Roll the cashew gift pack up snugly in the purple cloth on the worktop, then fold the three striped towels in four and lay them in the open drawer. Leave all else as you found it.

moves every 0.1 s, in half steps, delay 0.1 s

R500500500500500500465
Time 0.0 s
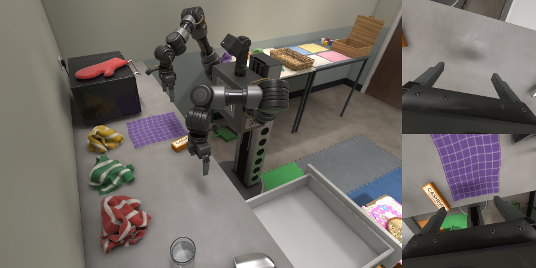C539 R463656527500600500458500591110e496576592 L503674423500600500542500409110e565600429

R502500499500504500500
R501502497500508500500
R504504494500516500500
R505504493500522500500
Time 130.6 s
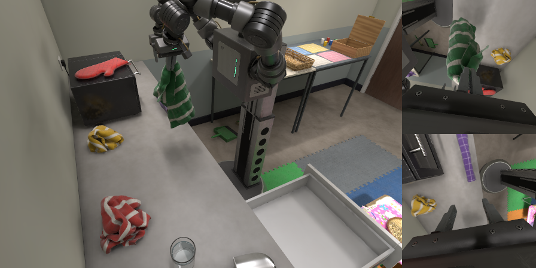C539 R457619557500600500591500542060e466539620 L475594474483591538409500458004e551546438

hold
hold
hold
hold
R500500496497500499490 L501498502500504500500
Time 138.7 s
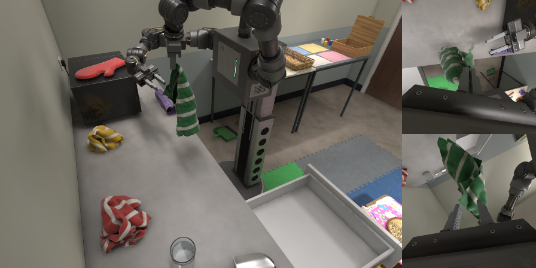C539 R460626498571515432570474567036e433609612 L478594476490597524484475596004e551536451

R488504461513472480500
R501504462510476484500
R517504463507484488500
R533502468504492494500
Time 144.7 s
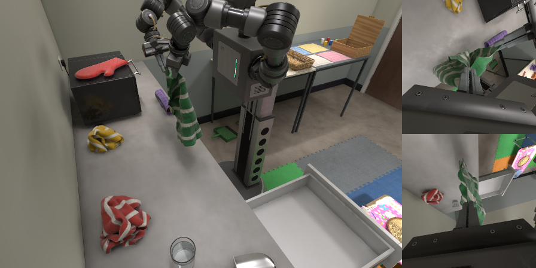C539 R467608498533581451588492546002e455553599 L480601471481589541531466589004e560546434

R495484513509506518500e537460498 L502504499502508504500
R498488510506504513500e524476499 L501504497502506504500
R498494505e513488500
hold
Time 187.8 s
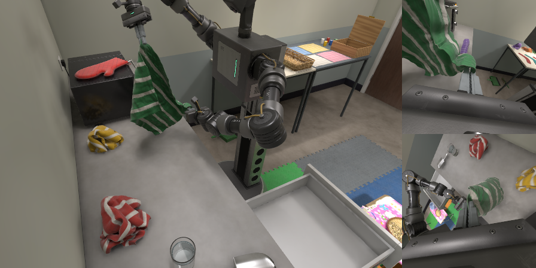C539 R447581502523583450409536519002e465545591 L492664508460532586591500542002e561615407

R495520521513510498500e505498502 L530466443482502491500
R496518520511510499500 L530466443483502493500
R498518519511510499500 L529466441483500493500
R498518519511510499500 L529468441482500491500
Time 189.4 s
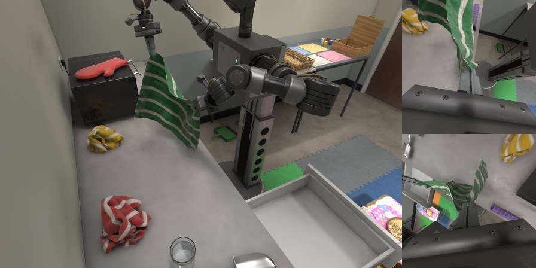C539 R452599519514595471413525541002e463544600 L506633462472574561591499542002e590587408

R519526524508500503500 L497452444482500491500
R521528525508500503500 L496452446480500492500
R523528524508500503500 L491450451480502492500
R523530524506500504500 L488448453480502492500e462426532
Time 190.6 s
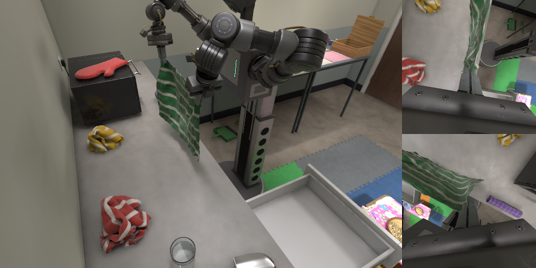C539 R461612529509598481412517544002e459547606 L503612439483591539591499542002e578558421

hold
hold
hold
hold
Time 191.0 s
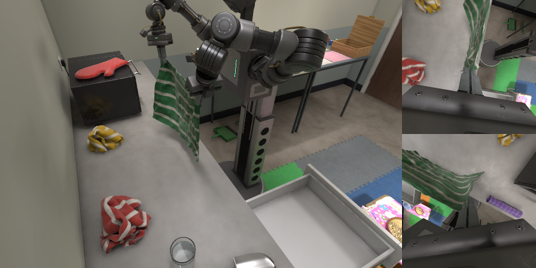C539 R461612529509598481412517543002e459547606 L503612439483591539591499542002e578558421

L500500500
hold
hold
hold
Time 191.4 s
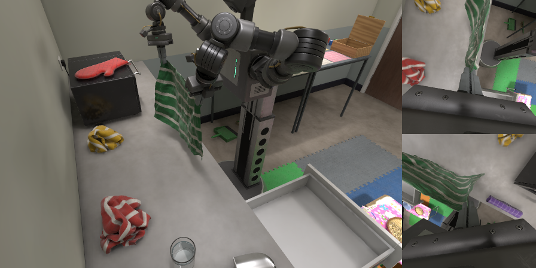C539 R461612529509598481412517543002e459547606 L503612439483591539591499542002e578558421

hold
hold
hold
hold
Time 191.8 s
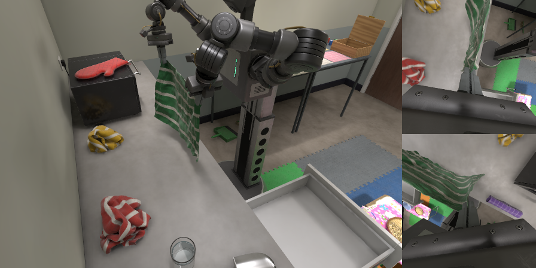C539 R461612529509598481412517543002e459547606 L503612439483591539591499542002e578558421

hold
hold
hold
hold
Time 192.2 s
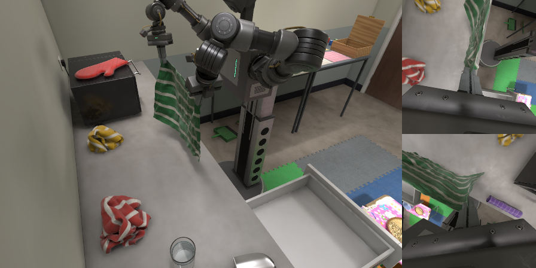C539 R461612529509598481412517543002e459547606 L503612439483591539591499542002e578558421

hold
hold
hold
hold
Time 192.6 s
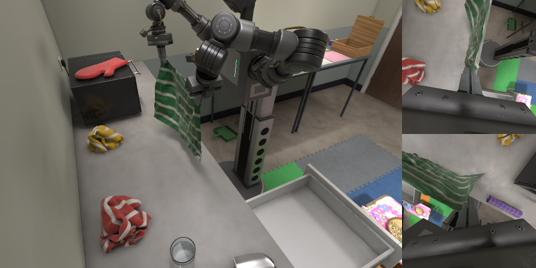C539 R461612529509598481412517543002e459547606 L503612439483591539591499542002e578558421

hold
hold
hold
hold
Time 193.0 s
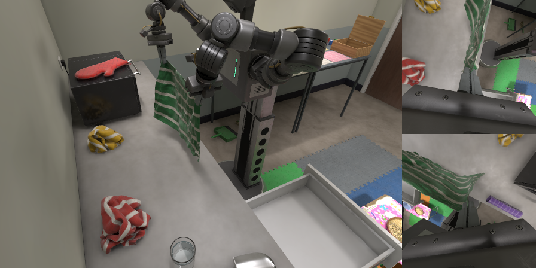C539 R461612529509598481412517543002e459547606 L503612439483591539591499542002e578558421

hold
R505504502 L505502502
R511508504 L511508504
R519514506 L518514505
R524516508 L523516506
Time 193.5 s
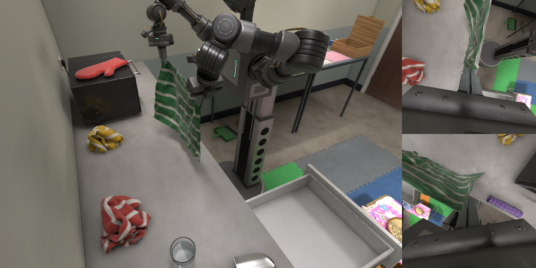C539 R462613529509598481412517543002e459547606 L504613440483591539591499542002e579559420

R531522509 L531522509
R536526509 L537526511
R539528512 L537528513
R539528512e496506504 L537526513
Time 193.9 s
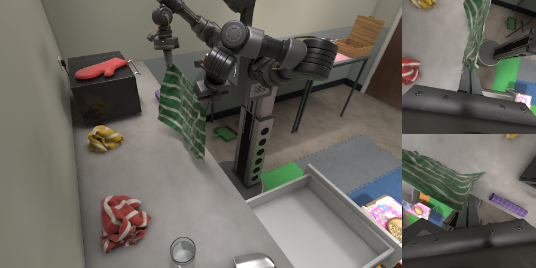C539 R468617530509598481412517544002e457549607 L509617441483591539591499542002e585564417

R537528513 L537526513
R537528511 L537528513
R534530510 L535532512
R529534508 L529534508
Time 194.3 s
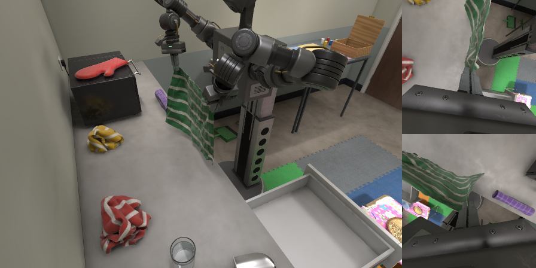C539 R475623533509598481412517544002e455551608 L517622444482591538591500542002e592570414

R521538505 L521538505
R513542505 L511540504
R503542501 L503542501
R492540497 L492540497e497510495
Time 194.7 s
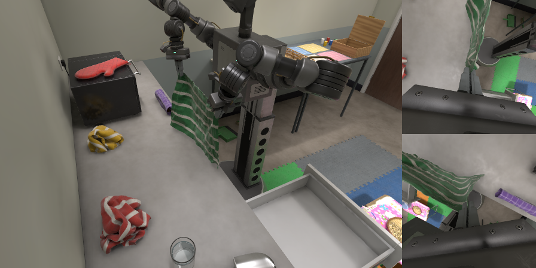C539 R480630534509598481412517544002e453554606 L521630445483591539591499542002e596577412

R481538494 L482538491
R472534489 L474534488
R466532486 L469532486
R465530484 L466530486
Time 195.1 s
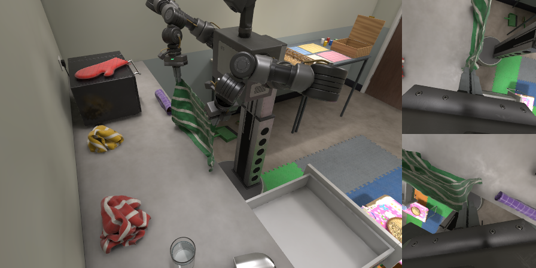C539 R477638532510598481412517543002e449559604 L518638444483591539591499542002e594578411

R466530486 L465530484e465514493
R466530486 L467530483
R466530486e494516487 L467530483
R465530484 L466528486
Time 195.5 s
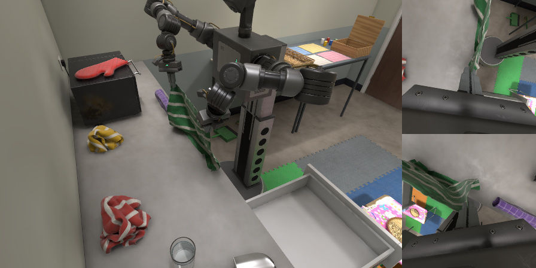C539 R469645529510598481412517543002e447564602 L511645440483591539591499542002e587580410

R465530484 L466530486
R466530486 L465530484e466518494
R463528485 L465528484
R463528485 L465528484
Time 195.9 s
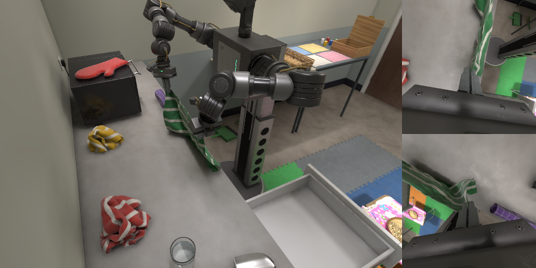C539 R463651526510598481412517543002e445568599 L504651437483591539591499542002e580581409

R464526482 L465528484
R465528484 L464528482
R463528485 L463526483
R463528485 L463526483
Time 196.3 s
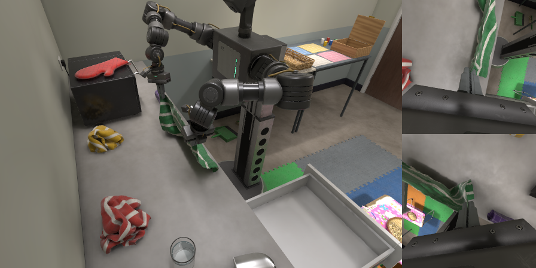C539 R455656522510598481412517543002e444573596 L496656433483591539591499542002e573583409

R463528483 L463528485
R463526483 L465528484
R463526485 L465528484
R465526484e501514479 L464526482
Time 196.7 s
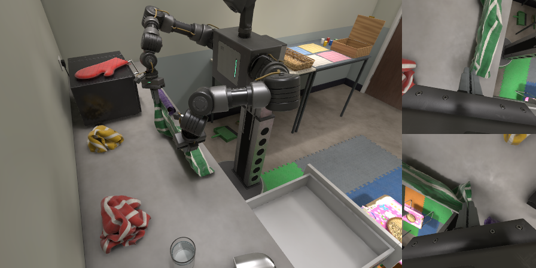C539 R448662519510598481412517543002e443577593 L489662430483591539591499542002e564585410

R465528484 L465526484
R463528485 L463526483
R463528485 L463528485
R463526485 L465526484
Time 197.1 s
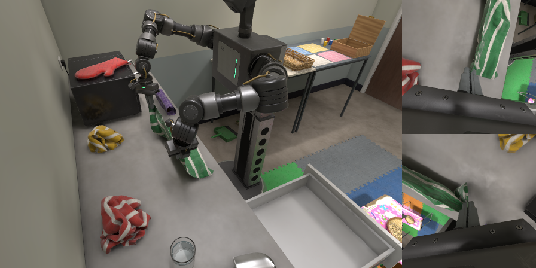C539 R441668515510598481412517543002e442581589 L482667427483590539591499542002e556587411

R469524486 L471524486
R474518488 L474520488
R482514491 L480514492
R486510494 L486510494
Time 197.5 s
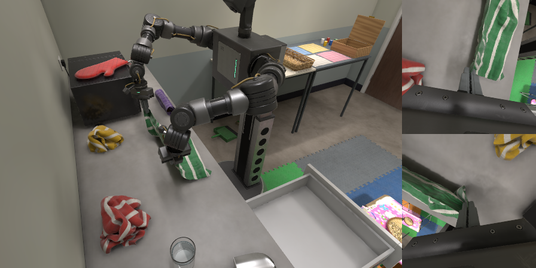C539 R435672513510598481412517543002e443585585 L476672424483591539591499542002e549590413

hold
R497502499
L500500500
hold
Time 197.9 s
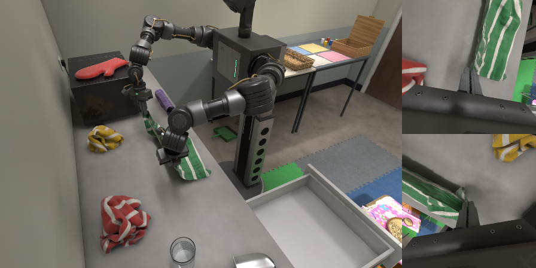C539 R433673512509598481412517543002e443586583 L474673423483591539591499542002e547591414

hold
hold
R498492501500504500500 L500492500
R498482501500508500500 L500482500
R498472501502512499500 L498472501
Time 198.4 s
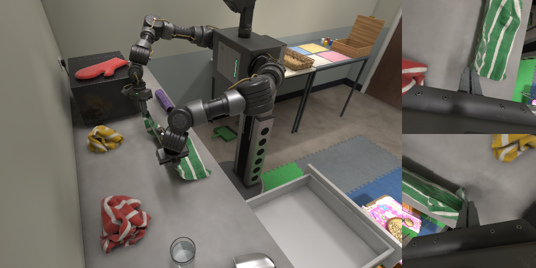C539 R433672512509598481412517545002e443586584 L474672423483591539591499542002e546591414

R498464501504516498500 L497464499
R497456499503518496500 L497454499
R496448500502522495500e510468502 L496448497
R496444500502524495500 L495444498
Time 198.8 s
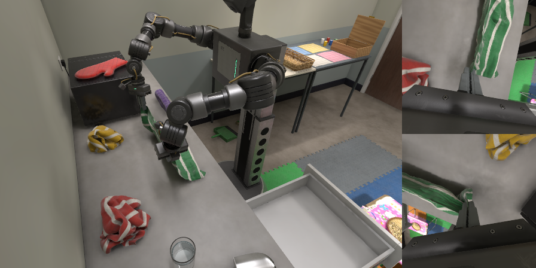C539 R432665512509598481418518555002e444583584 L474665423482591539591500542002e547587415

R494442501503524496500 L495444498
R496442500503524496500 L496442500
R495444498502524495500 L495442498
R492444497502520495500 L494444496
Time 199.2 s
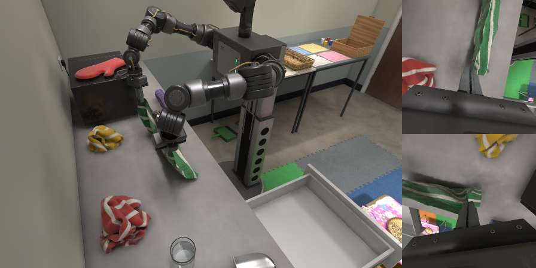C539 R431653512509598481429519568002e446577584 L473653422482591539591500542002e546580417

R492444497501516497500 L492444497
R489442496502510499500 L489442496
R489444496 L488444495
R488444495500502500500 L487444495
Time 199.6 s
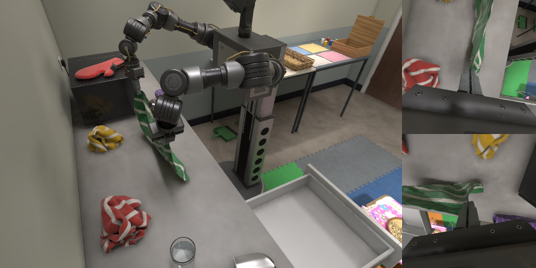C539 R429642511509598481436520574002e449571582 L471642422483591539591499542002e544574421

R486446494 L486446494
R487452495 L487452495
R489460496 L489460496
R494470496 L492468497
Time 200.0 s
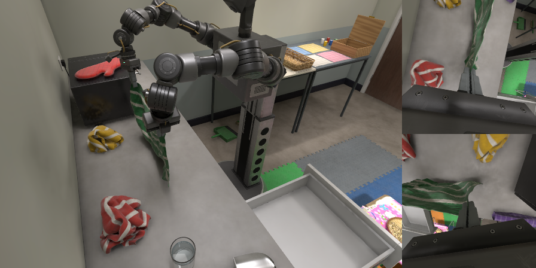C539 R427632510509598481437520575002e454566578 L468632420483591539591499542002e538568427

R496478497 L496476497
R497488499
L500496500
hold
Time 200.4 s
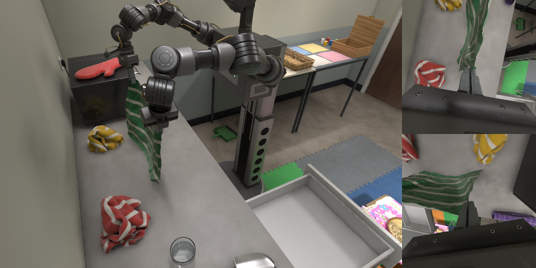C539 R426628510509598481436520575002e457564575 L468628420483591539591499542002e536565431

hold
hold
hold
hold
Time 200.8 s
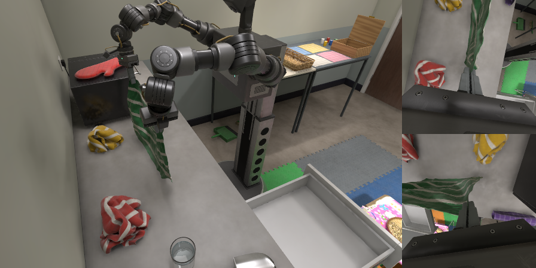C539 R426628510509598481436520575002e457564575 L467628420483591539591499542002e536565431

hold
hold
hold
hold
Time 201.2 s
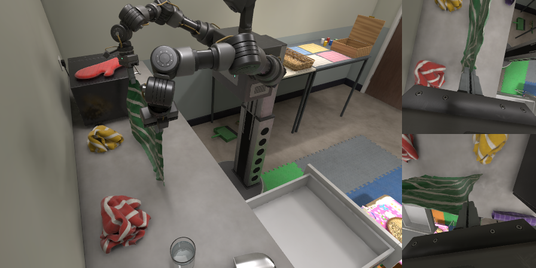C539 R426628510509598481436520575002e457564575 L467628420483591539591499542002e536565431

hold
hold
hold
hold
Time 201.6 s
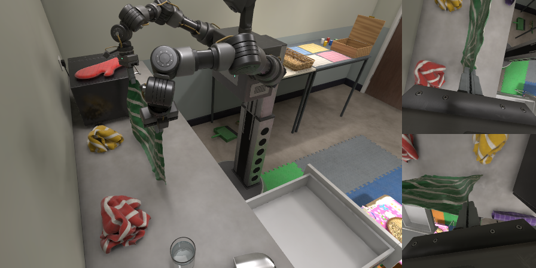C539 R426628510509598481437520575002e457564575 L467628420483591539591499542002e536565431

hold
hold
hold
hold
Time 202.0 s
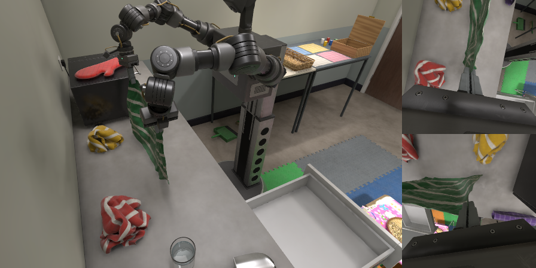C539 R426628510509598481437520575002e457564575 L467628420483591539591499542002e536565431

hold
hold
hold
hold
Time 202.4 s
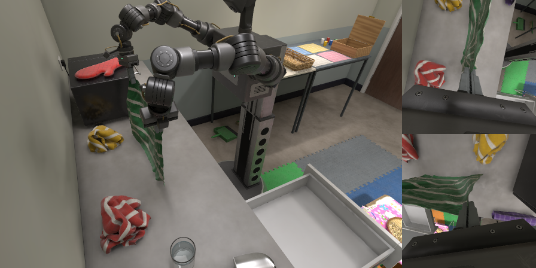C539 R426628510509598481437520575002e457564575 L467628420483591539591499542002e536565431

hold
hold
hold
hold
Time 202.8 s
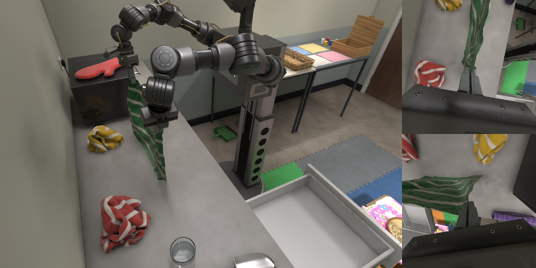C539 R426628510509598481437520575002e457564575 L467628420483591539591499542002e536565431

hold
hold
hold
hold
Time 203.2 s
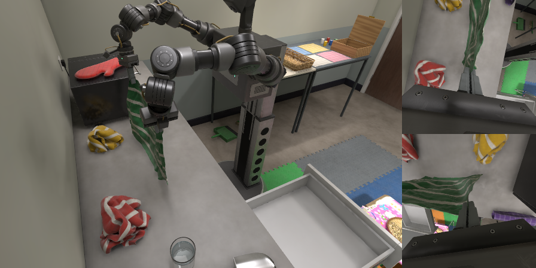C539 R426628510509598481437520575002e457564575 L467628420483591539591499542002e536565431

hold
hold
hold
hold
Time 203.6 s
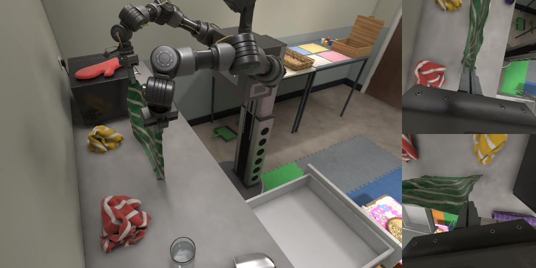C539 R426628510509598481437520575002e457564575 L467628420483591539591499542002e536565431

R504504503500498500500 L503506501
R505510506500494500500 L505512502
R507520510498492501500e486498522 L511520504
R510524511499490503500 L514524506
R517528516499488503500 L521528507
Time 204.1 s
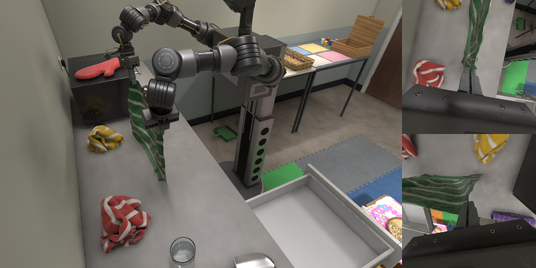C539 R427630510509598481434520572002e456564577 L468630420483591539591499542002e538566429

R524528517499488503500 L527528509
R530528521498492501500 L535526512
R537524520 L539524516
R539520521500498500500 L540520518
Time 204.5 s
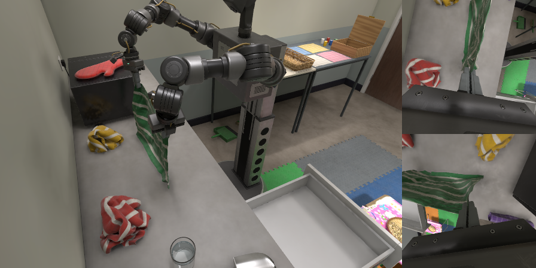C539 R430635513509598481429519567002e451565585 L472635422483591539591499542002e545569423

R542518522 L541518520
R542518522 L543516519
R541520520 L543518519
R538520519 L540518518
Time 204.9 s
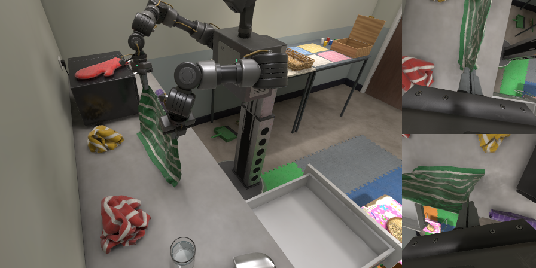C539 R439640517509598481428519567002e448567592 L481640426482591538591500542002e556573417

R538522519 L540522518
R536526518 L537526517
R536530518e490512516 L535530516
R533534517e491512513 L534532514
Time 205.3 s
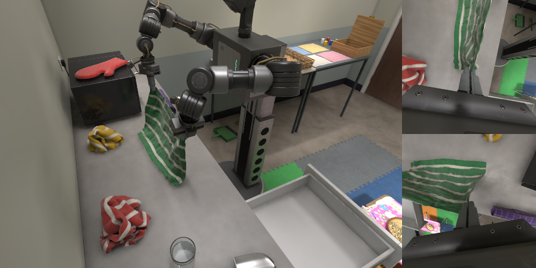C539 R447645521509598481428519567002e445570596 L489645429482591538591500542002e565576413

R533534517 L534534514
R532536515 L534534514
R530534516 L532534515
R530534516 L532534515
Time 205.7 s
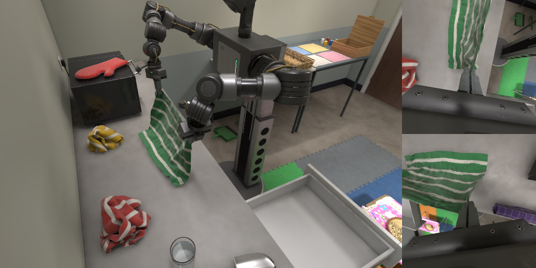C539 R453651524509598481428519567002e443573599 L495651432482591539591500542002e571581410

R532534515 L532536515
R532534515 L532534515
R533536517 L533534513e529530490
R532534515 L533534513e529532490
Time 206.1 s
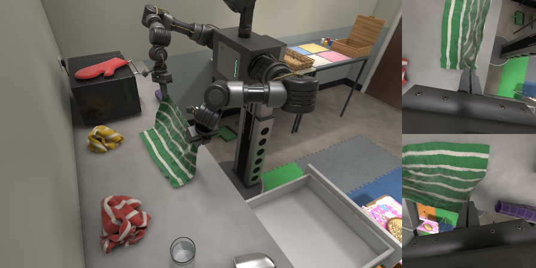C539 R460659527509598481428519567002e441577599 L502659436483591539591499542002e577586408

R532534515 L534534514
R532534515 L532534515
R530534516 L532534515
R529530514e480572496 L529530513
